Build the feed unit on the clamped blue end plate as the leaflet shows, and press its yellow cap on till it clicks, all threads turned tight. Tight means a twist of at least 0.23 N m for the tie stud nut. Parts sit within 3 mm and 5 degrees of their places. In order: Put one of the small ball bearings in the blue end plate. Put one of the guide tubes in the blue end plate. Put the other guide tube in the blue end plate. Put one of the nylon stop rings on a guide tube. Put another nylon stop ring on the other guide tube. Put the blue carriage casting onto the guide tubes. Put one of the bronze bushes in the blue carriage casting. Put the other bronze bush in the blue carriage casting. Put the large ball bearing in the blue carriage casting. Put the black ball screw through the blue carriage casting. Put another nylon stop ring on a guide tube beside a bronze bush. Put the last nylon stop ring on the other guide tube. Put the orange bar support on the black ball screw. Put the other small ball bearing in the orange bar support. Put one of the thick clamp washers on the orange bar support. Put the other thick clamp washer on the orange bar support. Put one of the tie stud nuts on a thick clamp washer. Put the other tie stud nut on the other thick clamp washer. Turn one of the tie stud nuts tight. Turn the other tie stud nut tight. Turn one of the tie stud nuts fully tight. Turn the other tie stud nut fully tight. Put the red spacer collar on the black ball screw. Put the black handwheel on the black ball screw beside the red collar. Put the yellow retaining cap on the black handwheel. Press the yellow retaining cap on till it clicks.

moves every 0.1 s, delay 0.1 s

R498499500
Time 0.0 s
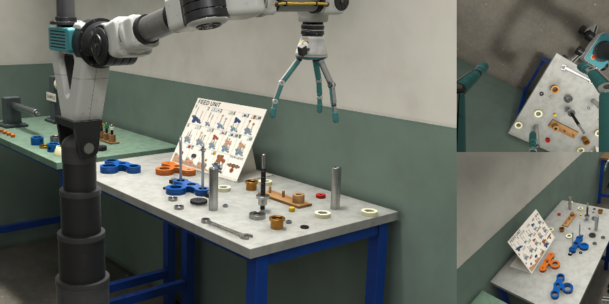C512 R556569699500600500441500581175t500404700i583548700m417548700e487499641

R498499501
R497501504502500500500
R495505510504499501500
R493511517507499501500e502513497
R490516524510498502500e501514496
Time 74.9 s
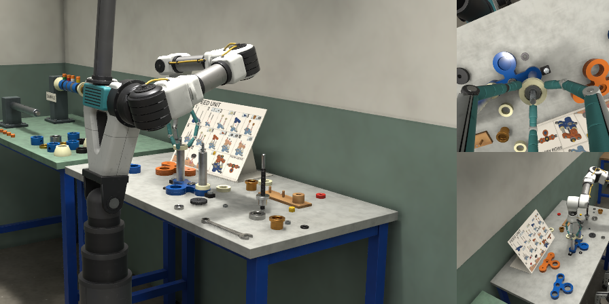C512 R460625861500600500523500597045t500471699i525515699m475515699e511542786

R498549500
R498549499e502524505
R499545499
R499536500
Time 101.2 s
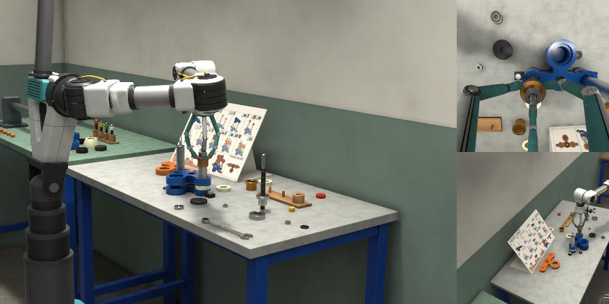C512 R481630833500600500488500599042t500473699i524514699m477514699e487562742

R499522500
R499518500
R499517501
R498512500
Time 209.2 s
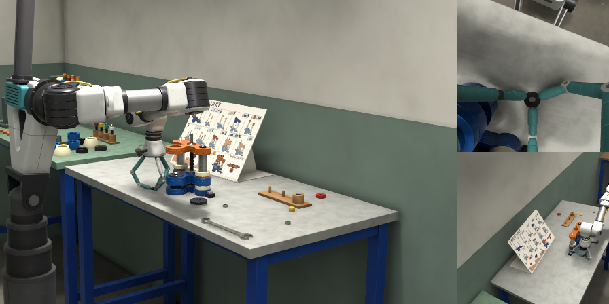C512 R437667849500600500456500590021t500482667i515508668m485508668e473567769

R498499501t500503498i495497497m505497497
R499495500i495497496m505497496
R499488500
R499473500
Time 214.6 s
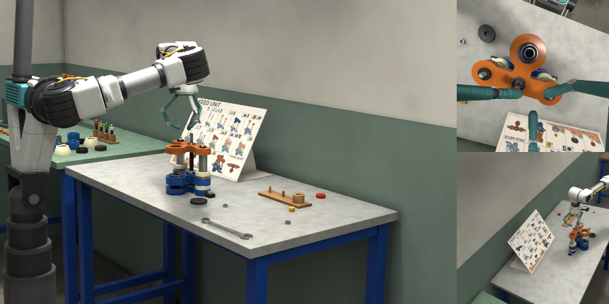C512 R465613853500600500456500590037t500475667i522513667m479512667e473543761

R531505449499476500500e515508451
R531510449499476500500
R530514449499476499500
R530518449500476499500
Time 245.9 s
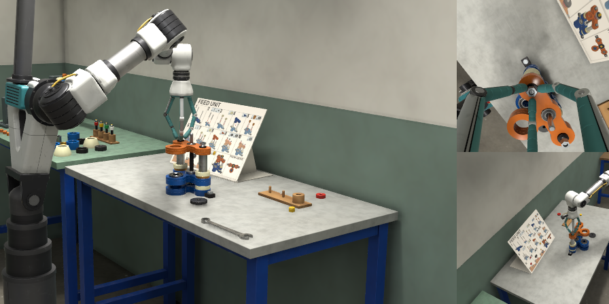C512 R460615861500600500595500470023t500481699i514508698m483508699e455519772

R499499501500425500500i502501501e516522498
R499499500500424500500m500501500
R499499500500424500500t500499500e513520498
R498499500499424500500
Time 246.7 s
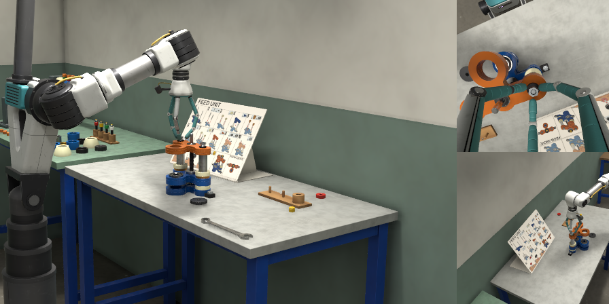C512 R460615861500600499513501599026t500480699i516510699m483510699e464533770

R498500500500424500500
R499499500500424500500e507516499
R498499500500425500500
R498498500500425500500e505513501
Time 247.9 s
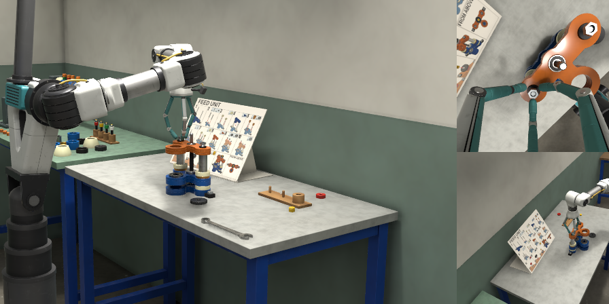C512 R460616861499600501439500421026t500480699i516510699m483510699e470548769

R498498500500435500500e501508501
R498500500500458500500
hold
hold
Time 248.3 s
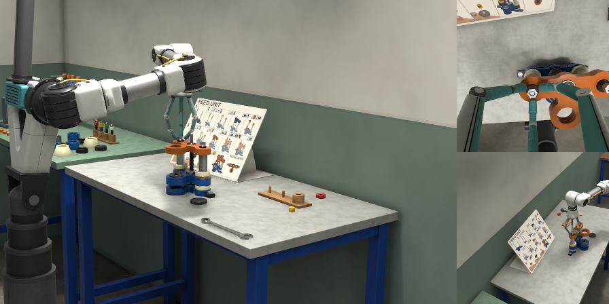C512 R460615861499600500510500400026t500480699i516510699m483510699e471550770

hold
hold
Rt500502500i498499500m502499500
R499499500500502500500t500508500i496498500m507496500
R499499500500508500500t500510500i496497500m509495500
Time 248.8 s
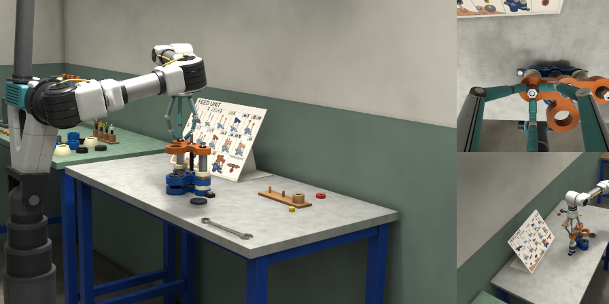C512 R460615861499600500515500401025t500481699i516509699m483510699e471551770

R499499500500518500500t500505500i496497500m504498500
R499499500500537499500t500499500i496498500m500500499e499495500
R499500500500556499500t500503499i499500500m503497499
R499499500500569500500t500509497i493497497m510493496e498491500
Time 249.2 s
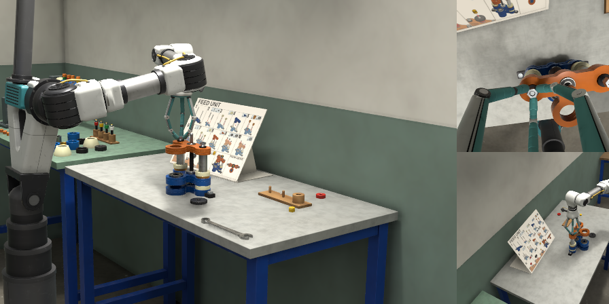C512 R460615861500600500489500401016t500485700i511506700m487509700e471550770

R498499500500574500500t500515495i488494495m516488494
R498499500500576500500t500513496e497488499
R498499500500576500500t500513496i487493495m516486493
R498499501500576500500t500514495i485492494m517484492e496486500
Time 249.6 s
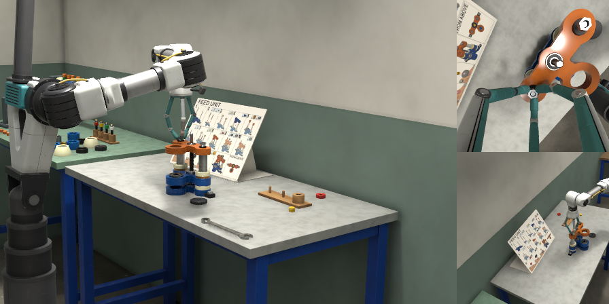C512 R460616861500600501418500443013t500488699i510506699m489509700e470547769

R498499501500576500500t500515495m518484492
R499499501500577500500i484492493
R499499501500577500500t500514495i483492493m516485492e495488501
R499499501500577500500
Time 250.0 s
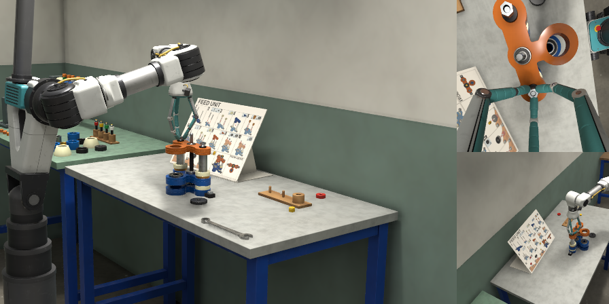C512 R460616861500600500401500516012t500488699i511506699m490508700e469542769

R499499501500576500500e493484502
R500499501500576500500
R500499501500576500500e492484503
R500499501500577500500
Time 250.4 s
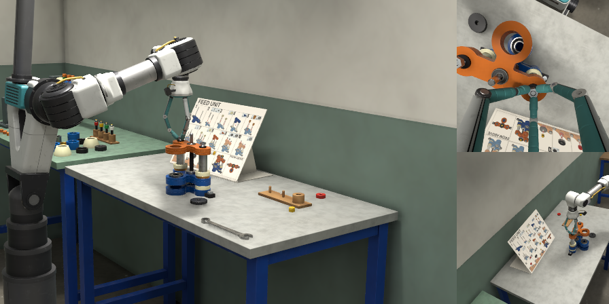C512 R460616861500600500459500591012t500488699i511506699m490508699e467537770

R500499500500577499500e490482504
R500499500500577499500
R500499500500576500500e490483503
R500499500500576500500
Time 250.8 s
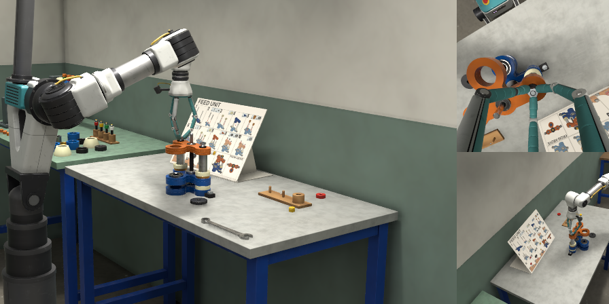C512 R460616861500600500544500590012t500488699i511506699m490507699e464531770

R500499500500576500500e487481503
R500499500500577500500
R500499500500577499500e484480505
R500499499500576499500e483480506
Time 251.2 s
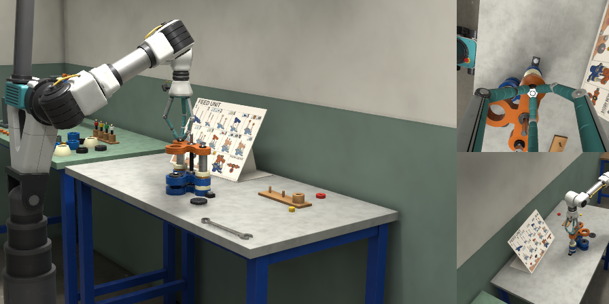C512 R460616861499600500597501523012t500488699i511506699m489507699e459525771

R500499499500576500500e481479507
R500499499500576500500
R500499499500575500500e478480509
R499499499500568499500
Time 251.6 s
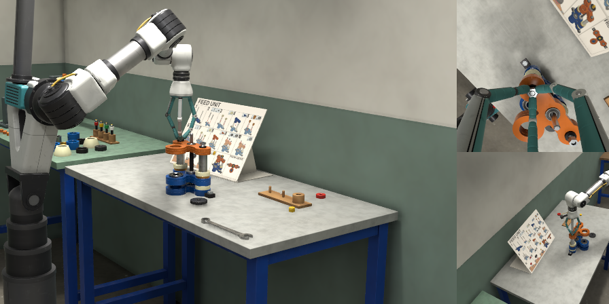C512 R460616861499600500580501440012t500487699i510506699m489506699e453518773

R499499499500560499500
R498499499499551500500i486491494m518489493e467481517
R499499500500536500500t500514495i487491494m516490493e466482517
Rt500513496i489493495m514492495
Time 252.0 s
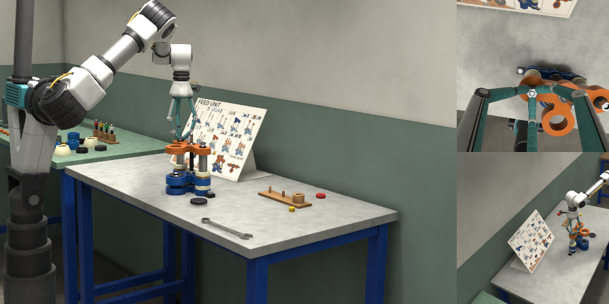C512 R460616861499600500524501403012t500487699i510505699m489506699e446511776

Rt500514495i487492494m516490493
Rt500511497i490493496m512491495
hold
Rt500512496i489492495m514490494
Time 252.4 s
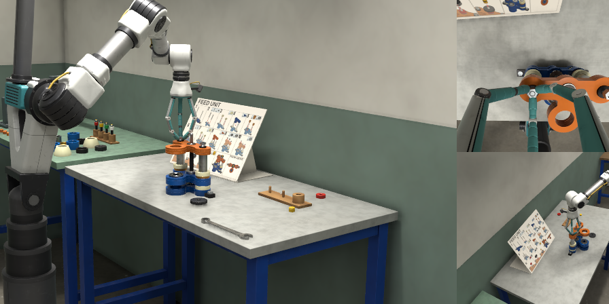C512 R460616861499600501513501401012t500487700i510506699m488506700e439508778

R499499500500496500500t500507498i494496498m508495497
R499499500500487500500t500501500i499500500m501500500e513508497
R499499500500471500500t500499500i501500500m499501500e524515492
R499499500500452500500t500498500i502500500m499501500
R499499500500437500500i502501500m499501500
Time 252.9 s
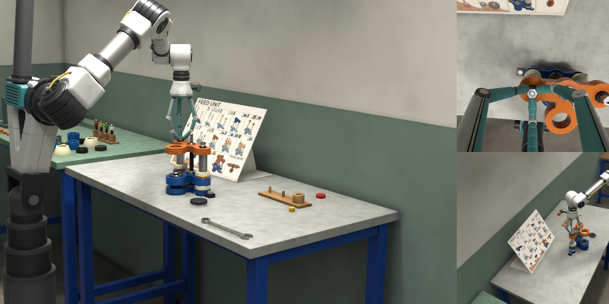C512 R460616861499600501526501403015t500486700i511507699m487507700e442509777

R499499500500429500500t500498500i502501500m498501500e527523491
R498499500500426500500t500496499i504502500m497502499
R498499500500425500500t500496499i504502500e522523495
R498499500500424500500
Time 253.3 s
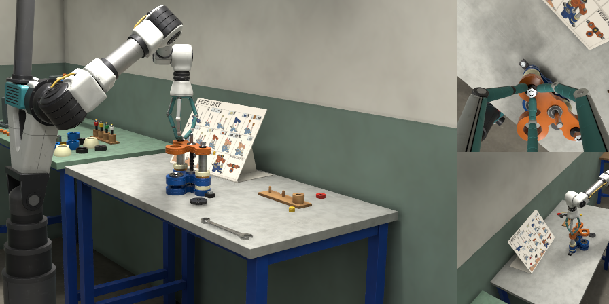C512 R460616861499600500586501448021t500482700i514508699m485508700e452516774

R498499500500424500500t500500501e519523496
R498499500500424500500t500501500
R499499501500425500500t500501500e514520497
R499499501500425500500
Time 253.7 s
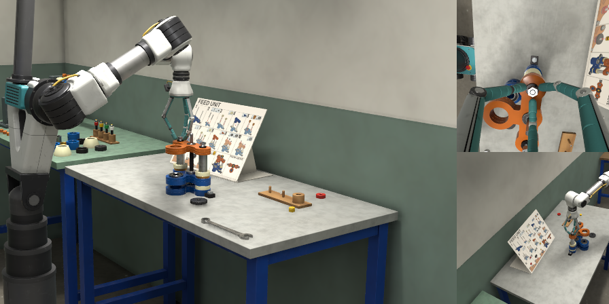C512 R460616861500600499594501533026t500480700i516509699m483510699e458524772

R499499501500425500500
R498499500500424500500e513522498
R499499500500424500500
R498499500500424500500e509517498
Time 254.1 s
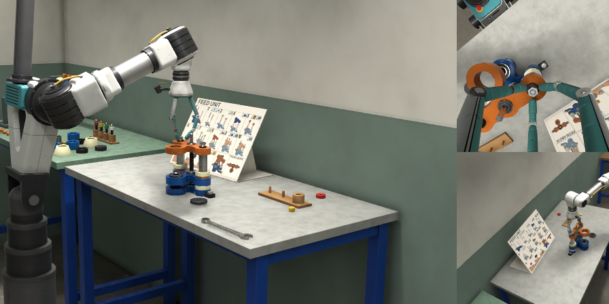C512 R460616861500600499536501593026t500481699i516509699m483510699e463531770

R498499500500425500500
R498499500500425500500e508517499
R499499500500425500500
R499499500500424500500e506515500
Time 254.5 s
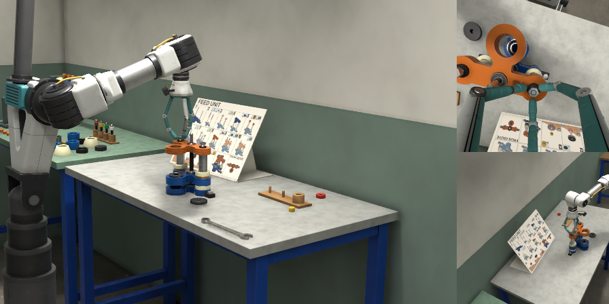C512 R460616861500600500452500588026t500481699i516509699m483510699e466536770

R498499500500424499500
R498499500500424499500
R498499500500425499500e506516499
R499499500500425500500
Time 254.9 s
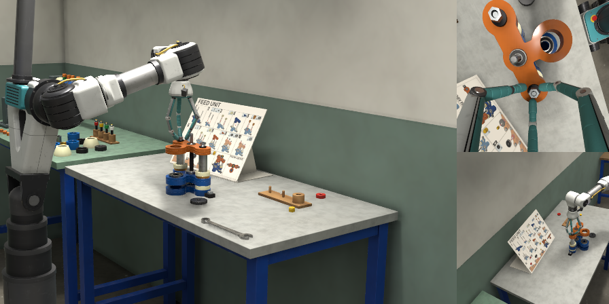C512 R460616861500600500404500530026t500481699i516509699m483510699e468541769

R499499500500425500500e504514501
R499499500500424500500
R499499500500424500500e502510502
R498499500500424500500
